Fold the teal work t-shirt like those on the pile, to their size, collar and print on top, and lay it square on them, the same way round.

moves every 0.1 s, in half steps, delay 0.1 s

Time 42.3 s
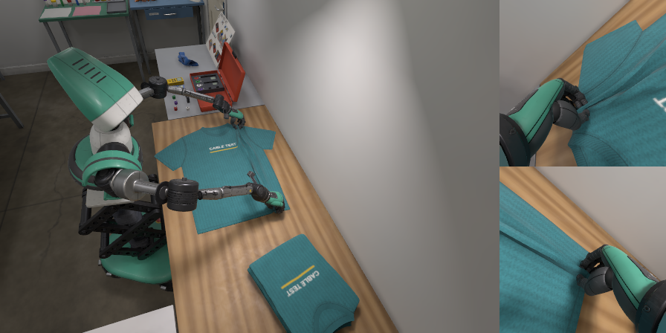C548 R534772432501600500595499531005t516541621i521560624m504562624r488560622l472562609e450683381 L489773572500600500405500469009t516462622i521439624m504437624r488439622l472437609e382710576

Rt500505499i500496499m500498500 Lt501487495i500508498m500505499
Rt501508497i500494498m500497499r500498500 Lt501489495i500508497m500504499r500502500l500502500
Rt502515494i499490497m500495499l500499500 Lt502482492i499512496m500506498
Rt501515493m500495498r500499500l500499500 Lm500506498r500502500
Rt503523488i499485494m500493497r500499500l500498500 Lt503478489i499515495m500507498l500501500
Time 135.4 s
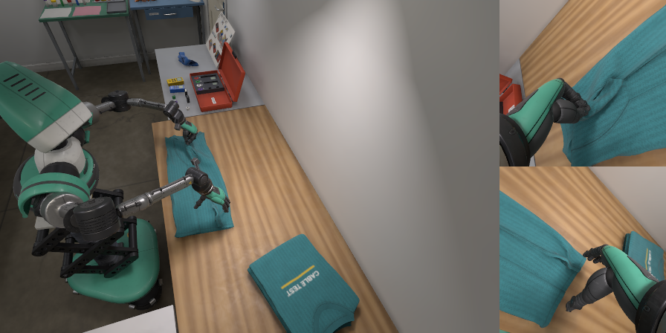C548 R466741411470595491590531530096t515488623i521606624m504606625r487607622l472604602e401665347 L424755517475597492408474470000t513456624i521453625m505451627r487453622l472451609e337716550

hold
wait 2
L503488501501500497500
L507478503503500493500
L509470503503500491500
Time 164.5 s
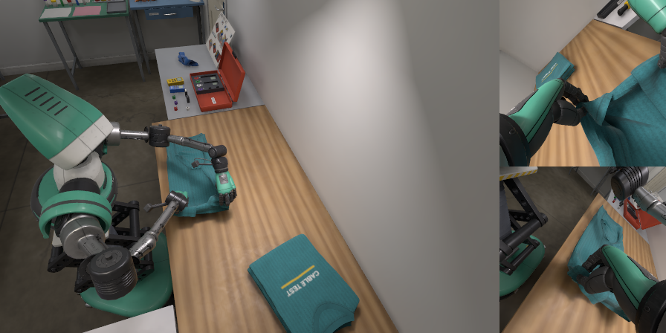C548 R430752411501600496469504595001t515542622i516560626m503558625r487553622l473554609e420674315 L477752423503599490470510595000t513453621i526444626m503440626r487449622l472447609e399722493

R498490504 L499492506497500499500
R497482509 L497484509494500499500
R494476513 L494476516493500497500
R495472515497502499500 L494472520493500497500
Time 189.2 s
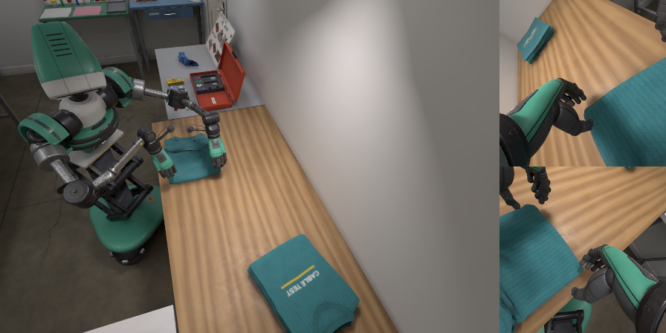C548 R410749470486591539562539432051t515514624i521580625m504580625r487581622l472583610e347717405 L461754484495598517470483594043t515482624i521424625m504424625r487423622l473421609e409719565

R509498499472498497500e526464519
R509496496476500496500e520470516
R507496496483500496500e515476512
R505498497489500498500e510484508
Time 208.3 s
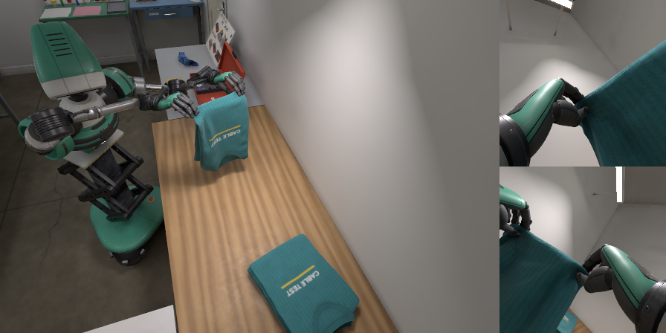C548 R450666466582547466544412483001t518545622i516563626m504559625r488553621l472555610e344650423 L490666497565547440465588531001t516455622i519438626m504440626r487446622l472445609e405717583

B513491496
B517489496
B520488495
B522486494
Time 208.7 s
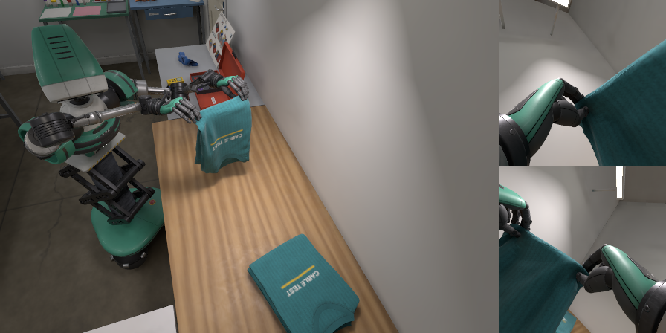C548 R453666458581547465543412482001t518545622i516563626m504559625r488553621l472555610e347650417 L494666489564547440466588532001t516455622i519438626m504440626r487446622l472445609e409717577

B524484494
B527482494
B529481492
B531480491
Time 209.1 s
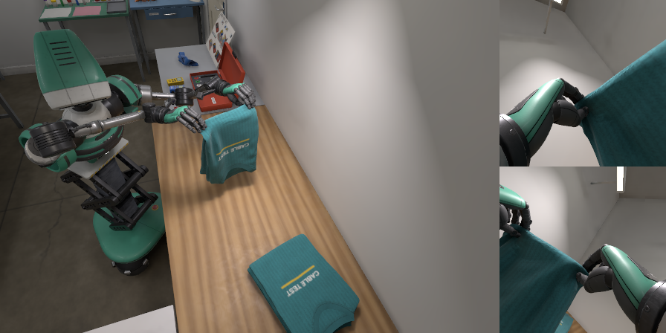C548 R460666444580547464543412481001t518545622i516563626m504559625r488553621l472555610e353650406 L501666474563547438466588533001t516455622i519438626m504440626r487446622l472445609e417717565

B533478491
B535477491
B536476491
B537476490
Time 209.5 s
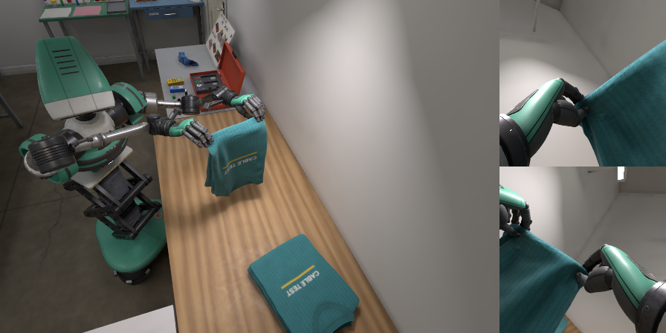C548 R468667425579547461543412480001t518545622i516563626m504559625r488553621l472555610e359650390 L510667454561547437467588534001t516455622i519438626m504440626r487446622l472445609e428717547

B538475490
B539474490
B540474490
B541474489
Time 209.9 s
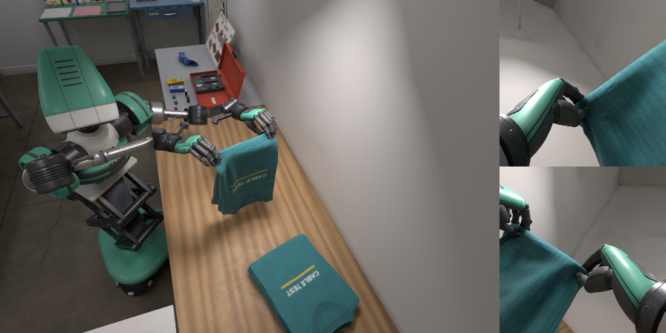C548 R476667404578547459542412479001t518545622i516563626m504559625r488553621l472555610e366650372 L519667431560547435468588535001t516455622i519438626m504440626r487446622l472445609e440717527

B541473489
B540473490
B540474490
B539474490
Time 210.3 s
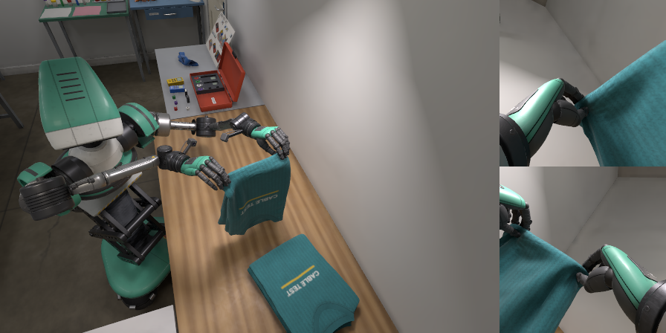C548 R485667381577547457541412477001t518545622i516563626m504559625r488554621l472555610e374650353 L528667407557547433469588536001t516455622i519438626m504440626r487446622l472445609e452717505

B538474490
B537475490
B537476490
B535477491
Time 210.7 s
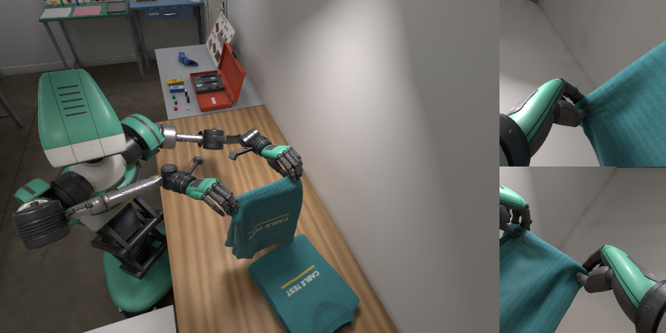C548 R491667359575547454540412476001t518545622i516563626m504559625r488554621l472555610e380650334 L536667383555547431470588537001t516455622i519438626m504440626r487446622l472445609e463717484

B533479491
B532480491
B530481492
B527482493
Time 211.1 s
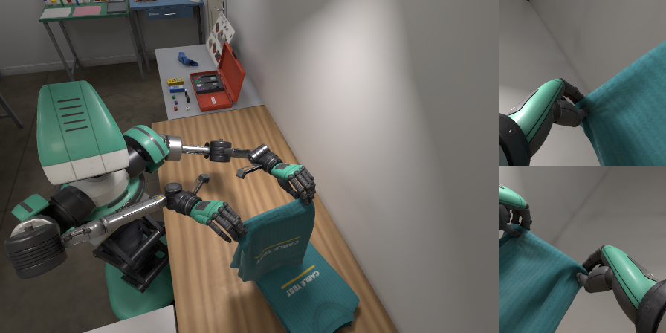C548 R497667340574547452540412475001t518545622i516563626m504559625r488554621l472555610e385650318 L542667363553547430471588537001t516455622i519438626m504440626r487446622l472445609e473717465

B525483494
B523485494
B520487495
B517489496
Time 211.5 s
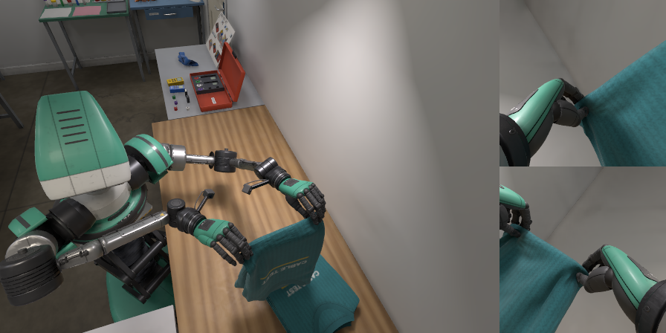C548 R501667325573547451539412474001t518545622i516563626m504559625r488554621l472555610e389650305 L546667348552547429472588538001t516455622i519438626m504440626r487446622l472445609e479717451

B514491496
B511493497
B508495498
B505496499
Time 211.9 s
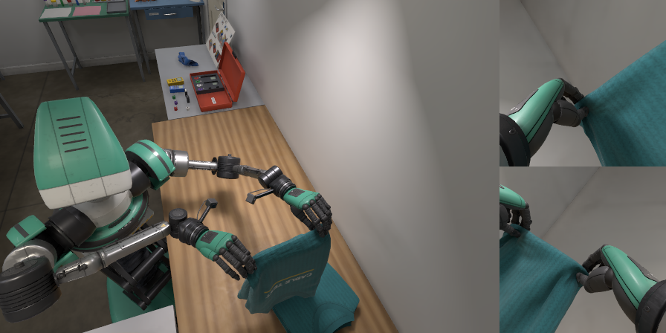C548 R503667318573547450539412474001t518545622i516563626m504559625r488554621l472555610e390650298 L548667340551547428472588538001t516455622i519438626m504440626r487446622l472445609e482717443

hold
hold
hold
hold
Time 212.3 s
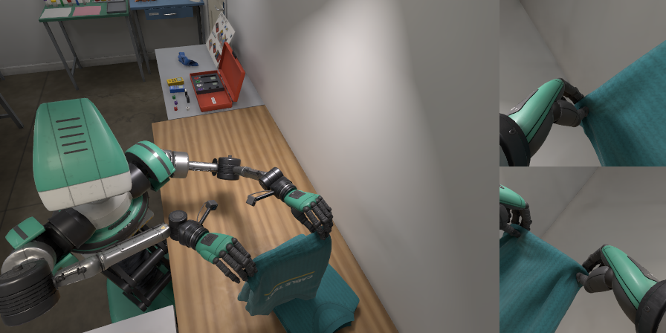C548 R503667317573547450539412474001t518545622i516563626m504559625r488554621l472555610e391650296 L548667339551547428473588538001t516455622i519438626m504440626r487446622l472445609e483717441

hold
hold
hold
hold
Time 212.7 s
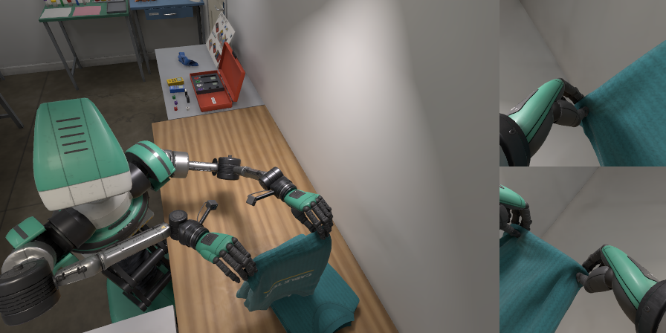C548 R503667317573547450539412474001t518545622i516563626m504559625r488554621l472555610e391650296 L548667339551547428473588538001t516455622i519438626m504440626r487446622l472445609e483717441

hold
hold
hold
hold
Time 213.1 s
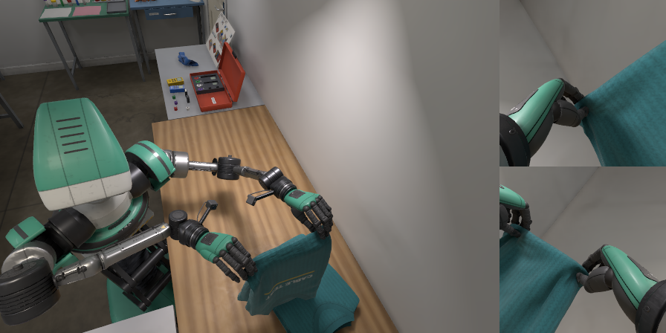C548 R503667317573547450539412474001t518545622i516563626m504559625r488554621l472555610e391650296 L548667339551547428473588538001t516455622i519438626m504440626r487446622l472445609e483717441

hold
hold
hold
hold
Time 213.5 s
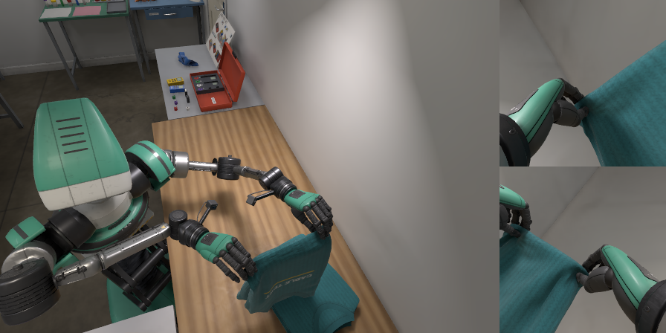C548 R503667317573547450539412474001t518545622i516563626m504559625r488554621l472555610e391650296 L548667339551547428473588538001t516455622i519438626m504440626r487446622l472445609e483717441

hold
hold
hold
hold
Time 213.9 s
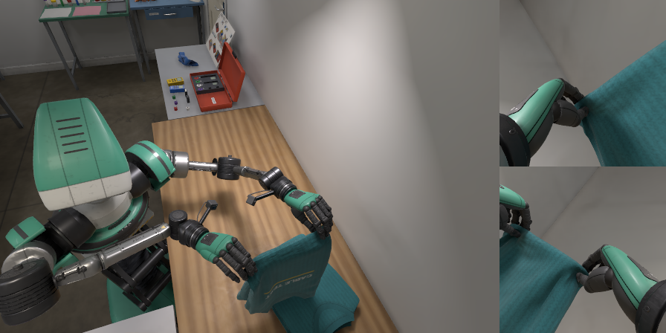C548 R503667317573547450539412474001t518545622i516563626m504559625r488554621l472555610e391650296 L548667339551547428473588538001t516455622i519438626m504440626r487446622l472445609e483717441

hold
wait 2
B505496499
B514490498
B522485498
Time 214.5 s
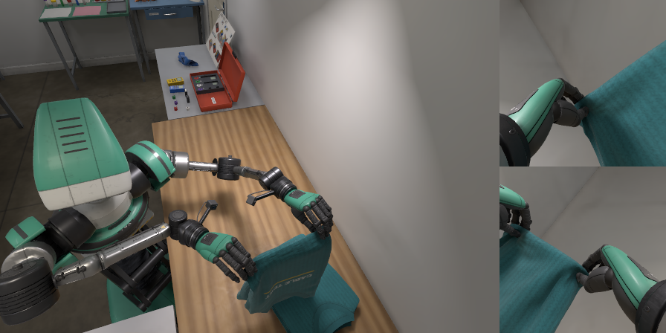C548 R503666316573547450539412474001t518545622i516563626m504559625r488554621l472555610e391650296 L548666338551547428473589538001t516455622i519438626m504440626r487446622l472445609e483717440

B526483497
B524483497
B518487498
B509494499
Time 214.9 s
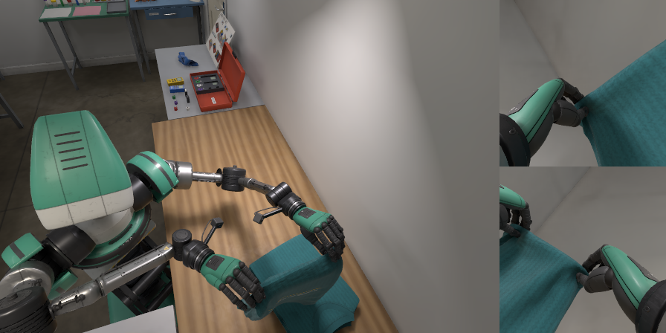C548 R508667301572548450539412473001t518545622i516563626m504559625r488554621l472555610e394650284 L554668323550548428473588539001t516455622i519438626m504440626r487446622l472445609e488717428

hold
hold
hold
hold
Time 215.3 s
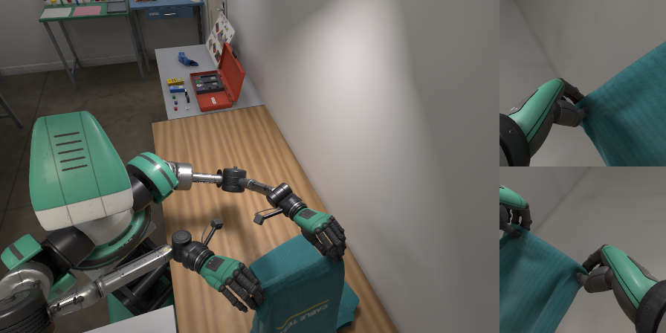C548 R507666302572547449539412474001t518545622i516563626m504559625r488554621l472555610e395650281 L553666323551547428473588538001t516455622i519438626m504440626r487446622l472445609e489717425

hold
hold
hold
hold
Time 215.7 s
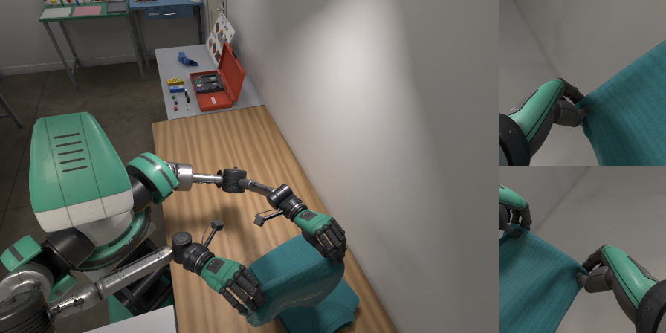C548 R508667300572547449539412473001t518545622i516563626m504559625r488554621l472555610e395650281 L553667322551547428473588539001t516455622i519438626m504440626r487446622l472445609e489717425

hold
hold
hold
hold
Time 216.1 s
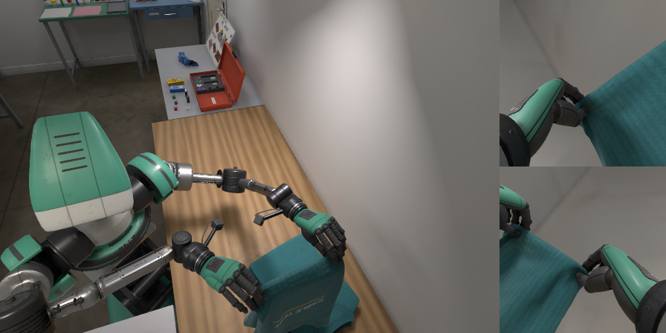C548 R508667301572547449539412473001t518545622i516563626m504559625r488554621l472555610e395650281 L553667322551547428473588538001t516455622i519438626m504440626r487446622l472445609e489717425

hold
hold
hold
hold
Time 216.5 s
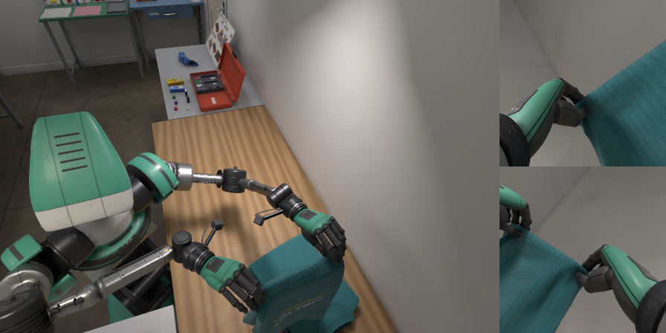C548 R508667301572547449539412473001t518545622i516563626m504559625r488554621l472555610e395650281 L553667322551547428473588538001t516455622i519438626m504440626r487446622l472445609e489717425

hold
hold
hold
hold
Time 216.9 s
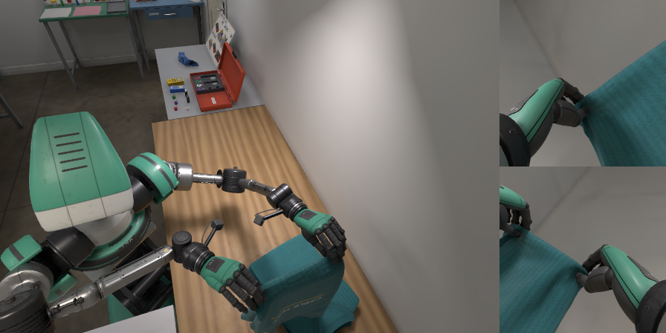C548 R508667301572547449539412473001t518545622i516563626m504559625r488554621l472555610e395650281 L553667322551547428473588538001t516455622i519438626m504440626r487446622l472445609e489717425

hold
hold
hold
hold
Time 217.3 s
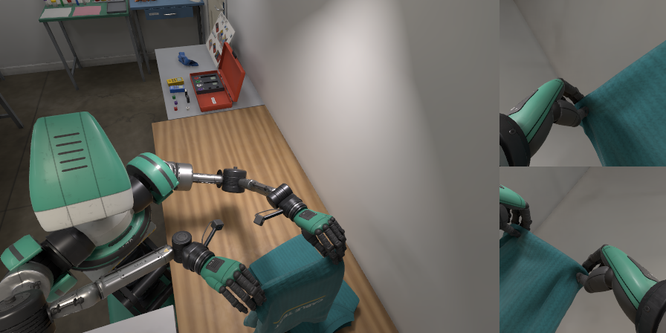C548 R508667301572547449539412473001t518545622i516563626m504559625r488554621l472555610e395650281 L553667322551547428473588538001t516455622i519438626m504440626r487446622l472445609e489717425

hold
hold
hold
hold
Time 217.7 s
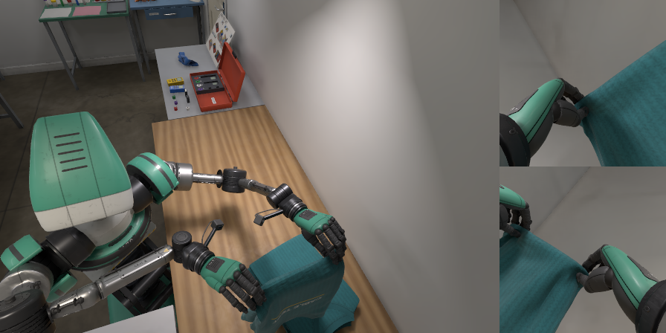C548 R508667301572547449539412473001t518545622i516563626m504559625r488554621l472555610e395650281 L553667322551547428473588538001t516455622i519438626m504440626r487446622l472445609e489717425

hold
hold
hold
hold
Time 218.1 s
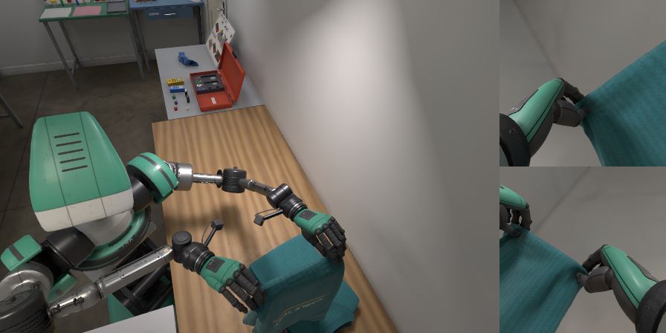C548 R508667301572547449539412473001t518545622i516563626m504559625r488554621l472555610e395650281 L553667322551547428473588538001t516455622i519438626m504440626r487446622l472445609e489717425

hold
hold
hold
hold
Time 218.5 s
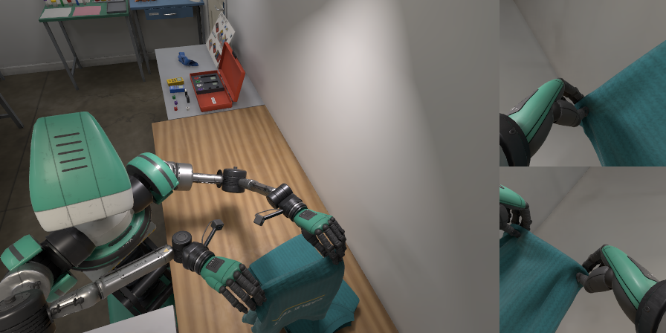C548 R508667301572547449539412473001t518545622i516563626m504559625r488554621l472555610e395650281 L553667322551547428473588538001t516455622i519438626m504440626r487446622l472445609e489717425

hold
hold
hold
hold
hold
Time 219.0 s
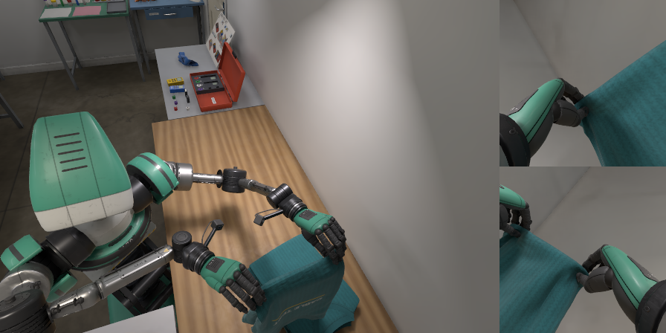C548 R508667301572547449539412473001t518545622i516563626m504559625r488554621l472555610e395650281 L553667322551547428473588538001t516455622i519438626m504440626r487446622l472445609e489717425

hold
hold
R509498499499498498500 L507498500499498498500
R518498498 L515498502499496498500
